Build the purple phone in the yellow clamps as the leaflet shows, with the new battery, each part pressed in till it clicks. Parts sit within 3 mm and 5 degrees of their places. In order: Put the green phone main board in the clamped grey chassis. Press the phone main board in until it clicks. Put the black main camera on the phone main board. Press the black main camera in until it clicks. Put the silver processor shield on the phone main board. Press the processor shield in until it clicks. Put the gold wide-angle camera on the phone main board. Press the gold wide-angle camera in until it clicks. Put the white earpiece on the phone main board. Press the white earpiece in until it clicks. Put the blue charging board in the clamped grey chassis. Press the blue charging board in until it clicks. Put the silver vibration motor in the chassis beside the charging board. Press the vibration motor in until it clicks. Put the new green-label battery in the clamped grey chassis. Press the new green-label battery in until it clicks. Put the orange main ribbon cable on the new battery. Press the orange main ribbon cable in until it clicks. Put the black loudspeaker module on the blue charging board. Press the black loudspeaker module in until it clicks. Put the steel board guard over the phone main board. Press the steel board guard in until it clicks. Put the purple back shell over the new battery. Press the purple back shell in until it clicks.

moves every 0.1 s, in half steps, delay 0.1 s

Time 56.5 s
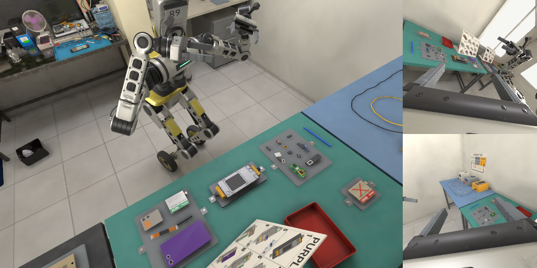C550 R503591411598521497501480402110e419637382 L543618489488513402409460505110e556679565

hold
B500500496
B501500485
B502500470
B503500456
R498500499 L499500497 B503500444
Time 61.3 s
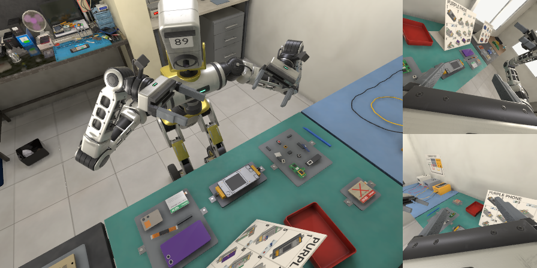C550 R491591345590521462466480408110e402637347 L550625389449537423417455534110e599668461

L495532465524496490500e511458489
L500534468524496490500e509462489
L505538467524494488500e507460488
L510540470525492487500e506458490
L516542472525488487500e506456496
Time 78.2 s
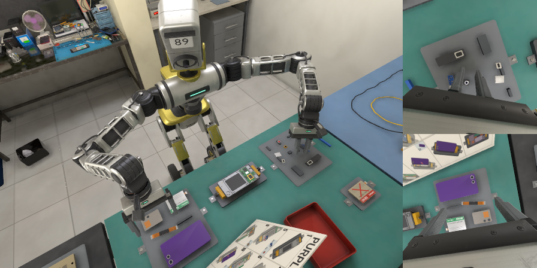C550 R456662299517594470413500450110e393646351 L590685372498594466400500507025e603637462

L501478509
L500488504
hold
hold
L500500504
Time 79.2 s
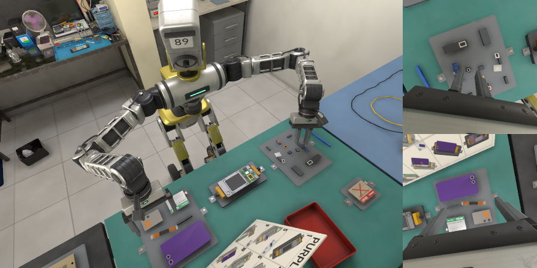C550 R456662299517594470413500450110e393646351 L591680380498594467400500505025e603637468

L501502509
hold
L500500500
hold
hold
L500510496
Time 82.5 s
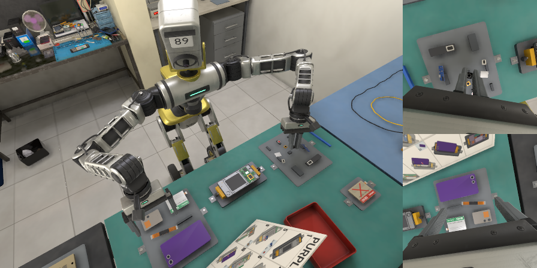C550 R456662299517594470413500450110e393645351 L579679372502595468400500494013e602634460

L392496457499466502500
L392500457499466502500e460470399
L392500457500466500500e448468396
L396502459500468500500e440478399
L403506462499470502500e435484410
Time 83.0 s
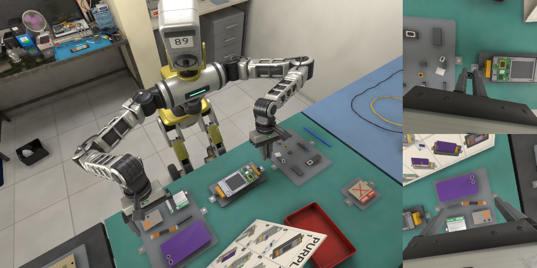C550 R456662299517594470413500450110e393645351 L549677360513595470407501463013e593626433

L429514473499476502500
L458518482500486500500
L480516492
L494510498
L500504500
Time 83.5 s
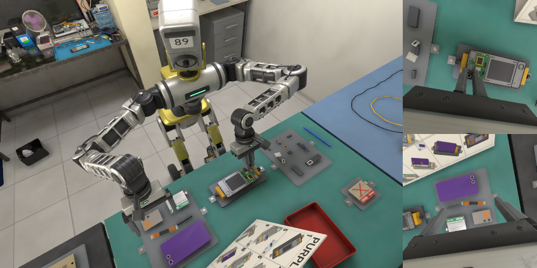C550 R456662299517594470413500450110e393645351 L535681355517595472414500450013e581625417

hold
L500500500500498500500
hold
hold
L500502500
L500504500498500499500
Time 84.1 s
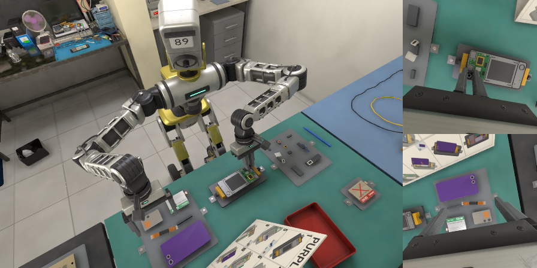C550 R456662299517594470413500450110e393645351 L535682355517595472414500449013e581625417

L500506500
L499508502
L499508502
L500506500
hold
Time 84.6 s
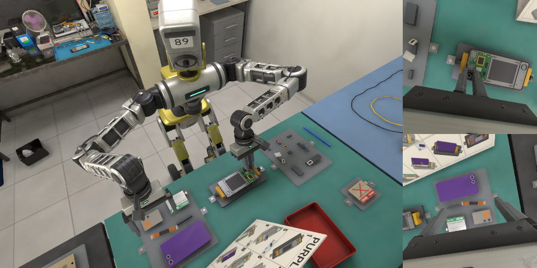C550 R456662299517594470413500450110e393645351 L535683355517594471414500449013e581626417

hold
hold
L500502500500500500510
L500502500500500500507
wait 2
L500498500
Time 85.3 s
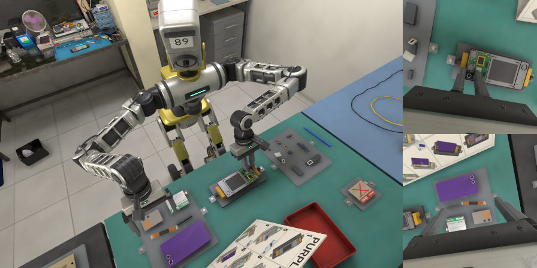C550 R456662299517594470413500450110e393645351 L535683355517594471414500449020e581626417

L500490500
L501488498
L501492498
hold
hold
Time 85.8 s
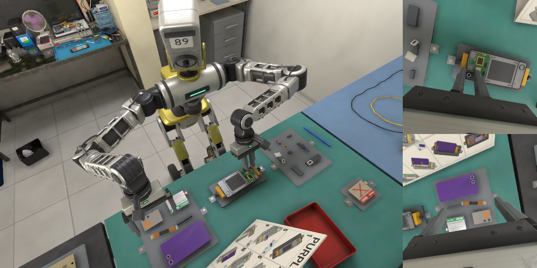C550 R456662299517594470413500450110e393645351 L535682355517594471414500449020e581625417

hold
L500500500500500500480
L503502499
L503504499
L501506498
L500510500
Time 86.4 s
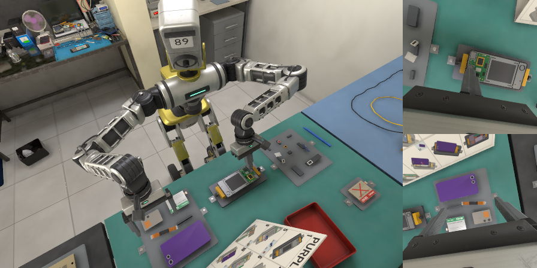C550 R456662299517594470413500450110e393645351 L535682355517594471414500449000e581626417

L500516500
L500520500
L500522500
hold
L500520500504500502500
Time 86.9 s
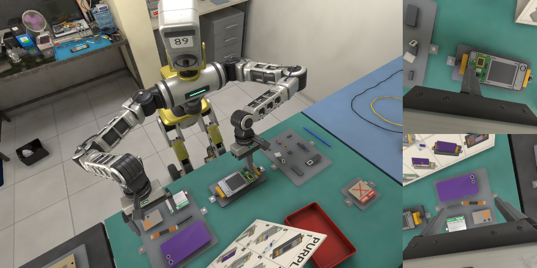C550 R456662299517594470413500450110e393645351 L535683355518594470414500449000e581626417

L500508500
L500496500
L500494500
hold
hold
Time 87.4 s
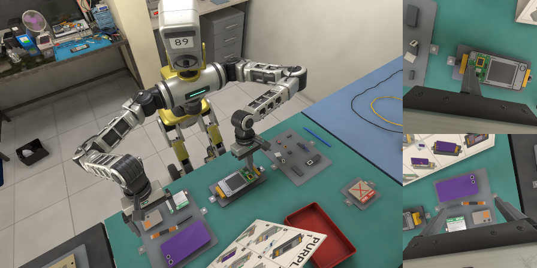C550 R456662299517594470413500450110e393646351 L535682355517594472414500449000e581626417

hold
L500488500500500500535
L505476504
L525470517500506500500
L549470533500514500500
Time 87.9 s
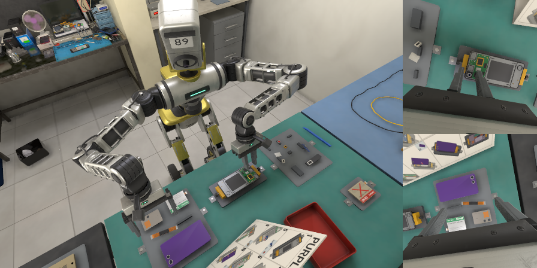C550 R456662299517594470413500450110e393645351 L536678355517594472414500449035e581625417

L574480552499522502500
L592494564502526501500
L600504567502528501500e563520619
L596508566502528501500
L574514552502522501500
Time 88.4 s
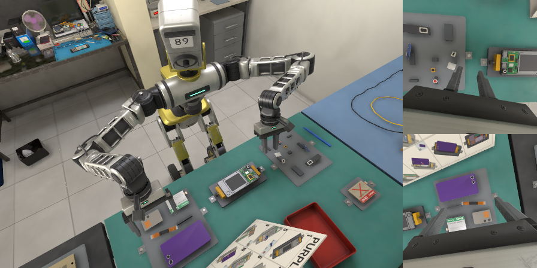C550 R456662299518594470413500450110e393645351 L559675371509595469405499470035e597627442

L548524535501514498500
L524522516501506498500
L507514505
hold
hold
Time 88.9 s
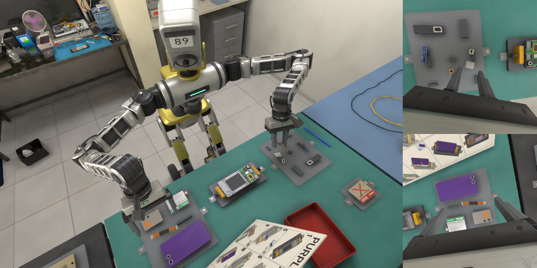C550 R456662299517594470413500450110e393645351 L568680378507595469402500479035e602633457

L500500500500500500500
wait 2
L502512496
L501524492
L501532487
L503536488
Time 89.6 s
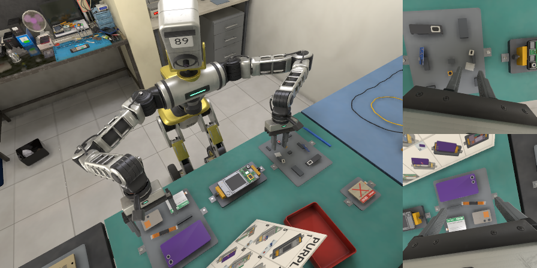C550 R456662299517594470413500450110e393645351 L569683376506595469402500479035e602634456

L502534490
L502528490
L501520492
L502510496
L500504500
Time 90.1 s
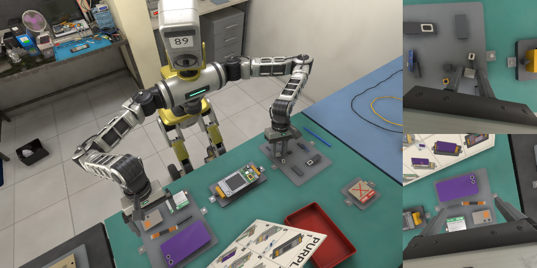C550 R456662299517594470413500450110e393645351 L569691374507595469402500479035e602637453

hold
hold
L500502500500502500485
hold
hold
hold
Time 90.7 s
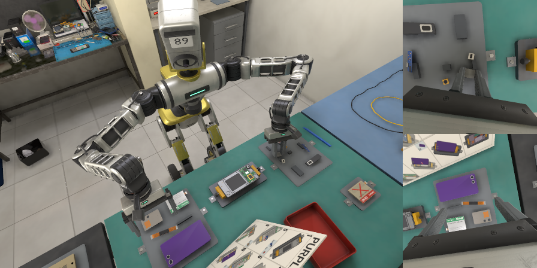C550 R456662299517594470413500450110e393645351 L569691374506595469402500480023e602637453

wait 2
L500492500
L498476499500502500500
L488454488500512500500
L473440476500526500500e490468476
L455450462500544500500e486474460
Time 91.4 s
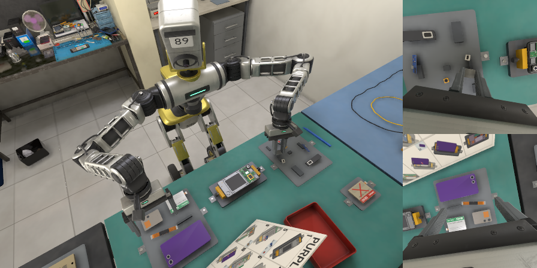C550 R456662299517594470413500450110e393645351 L567684372504595468401500486023e601635452

L442466452500560500500e484490446
L435486447500568500500e479494437
L432496444500568500500e476502434
L432498444500568500500e471510429
L434500446499568502500e465508429
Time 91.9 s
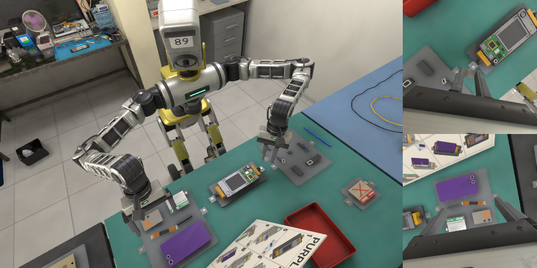C550 R456662299517594470413500450110e393645351 L550678358486595472410500544023e596631437

L436502450497568501500
L441506454498564499500
L456514464498546499500
L472520478500528500500
L489516491500514500500
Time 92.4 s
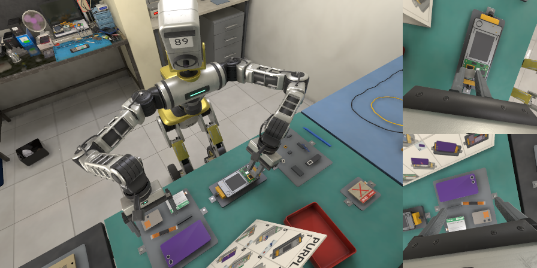C550 R456662299517594470413500450110e393645351 L535680346473595483446500584023e585634419

L496510498
hold
hold
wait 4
L500502500
L500504500
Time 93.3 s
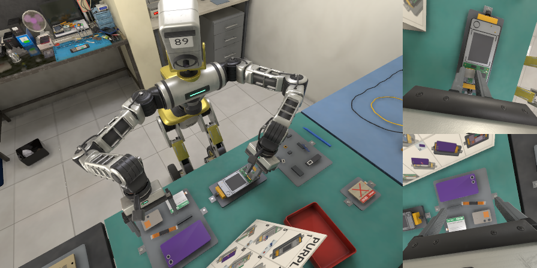C550 R456662299517594470413500450110e393645351 L534682346473595484449500586023e584636417

L500508500
L500508500
L500506500
L500504500
L500504500
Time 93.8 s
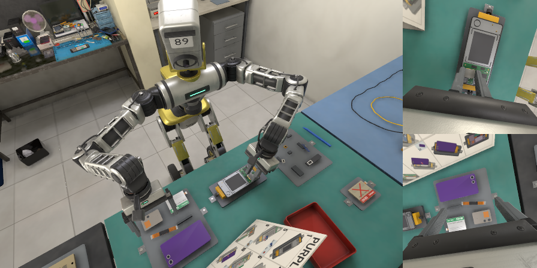C550 R456662299517594470413500450110e393645351 L534683346473595484449500586023e584637417

hold
hold
L502500501500500500510
L502500501498500499506
hold
L498500499500500500500
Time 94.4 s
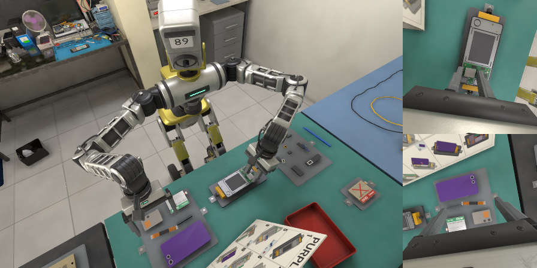C550 R456662299517594470413500450110e393645351 L534684346473595484449500586033e584637418

hold
L498494499
L500490500
L500492500
hold
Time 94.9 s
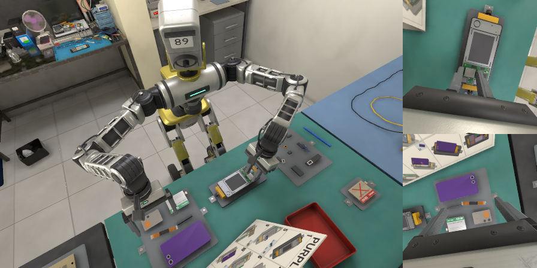C550 R456662299517594470413500450110e393645351 L534683346473595484449500586029e584636417

hold
L493500495500500500470
L490502494
L493504497
L496506498
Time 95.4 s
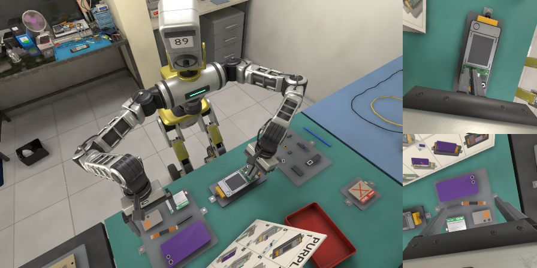C550 R456662299517594470413500450110e393645351 L533682345473595484449500586000e583636417

L498510499
L500516500
L502520501
L502522501
L500522500
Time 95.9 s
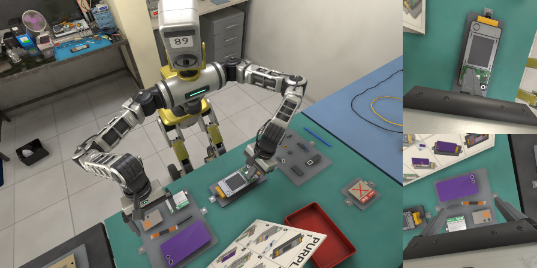C550 R456662299517594470413500450110e393645351 L533683345473595483449501586000e583637417

L500520500
L500508500
L500496500
L500494500
hold
hold
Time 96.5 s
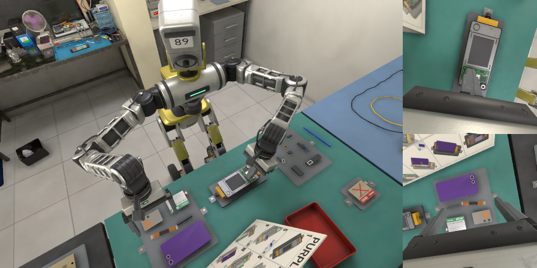C550 R456662299517594470413500450110e393645351 L533683345473595484449500586000e583637416

hold
L499490502500500500523
L503480503500498500500
L513468510500488500500
L524464521500474500500
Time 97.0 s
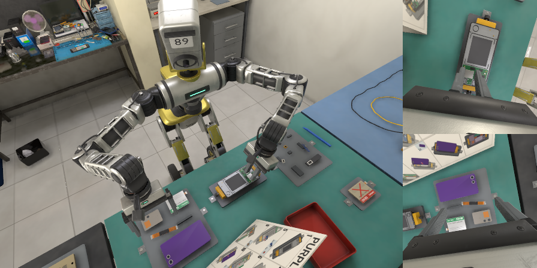C550 R456662299517594470413500450110e393645351 L533680345473595483447500585023e583635417

L539476536500456500500
L552492546500442500500
L559500551500434500500
L561500551500432500500
L562500554502434501500e529484566
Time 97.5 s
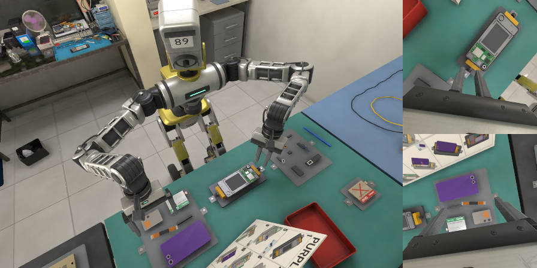C550 R456662299518594470413500450110e393645351 L546675356485595472413501549023e593631430

L562500554502434501500
L562500554500434500500
L561500556502434501500
L561500556502432501500
L561502556502432501500
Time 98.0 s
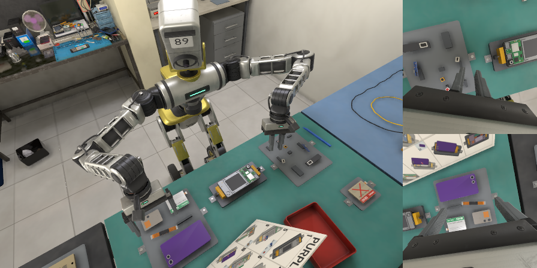C550 R456662299517594470413500450110e393645351 L562675370502595468400500494023e599629448

L559504555501436498500
L554508553501442498500
L540514538502456501500
L525520523502472501500
L511518511
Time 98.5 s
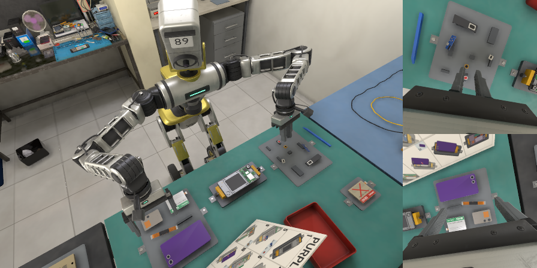C550 R456662299517594470413500450110e393645351 L577678385519595475420500440023e602631461

L503512503
L498506499500500500500
hold
hold
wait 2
L503510497e499498497
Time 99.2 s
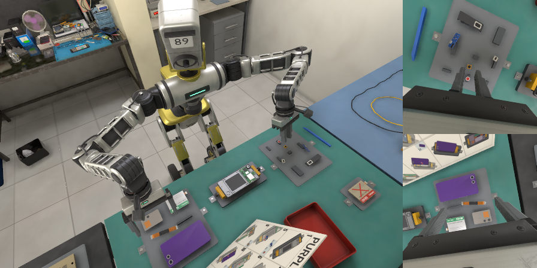C550 R456662299517594470413500450110e393645351 L578680385520595475422500437023e602632462

L505522493e500502496
L506530492500498500500e500506494
L506536490
L506534492
L505528493
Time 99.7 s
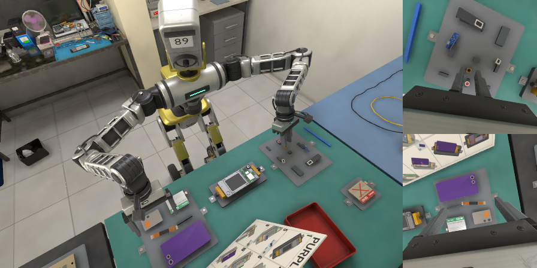C550 R456662299517594470413500450110e393645351 L579686384520595476423500437023e602633461

L504518495
L503510497
hold
L500500500
hold
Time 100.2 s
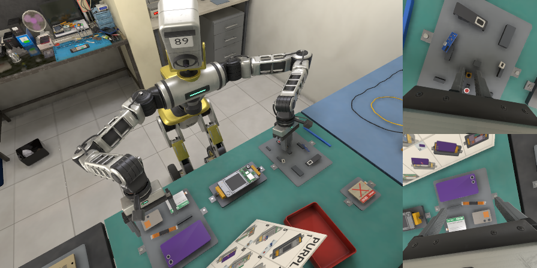C550 R456662299517594470413500450110e393645351 L580691382520595476423500437023e602635460

hold
L500500500500500500486
hold
hold
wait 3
L500488500
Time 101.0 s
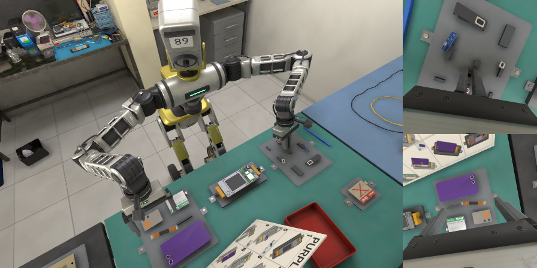C550 R456662299517594470413500450110e393645351 L580691382520595476423500437011e602635460

L497472497
L478452484500502500500
L457442469500506500500
L430452449500508500500e479462426
L410474435500508500500
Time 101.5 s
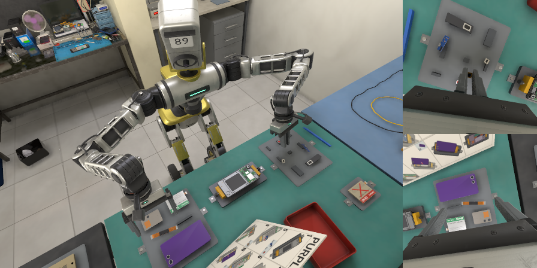C550 R456662299517594470413500450110e393645351 L573680377519595475421500439011e601631455

L401490426500510500500
L399498425500510500500
L400502428500510500500
L407504433500510500500e438490414
L428512448
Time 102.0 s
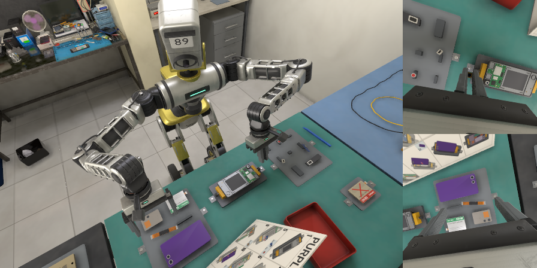C550 R456662299517594470413500450110e393645351 L549678359517595474416501446011e588625426

L456520466497504501500
L479518483
L495510496
L500504500
hold
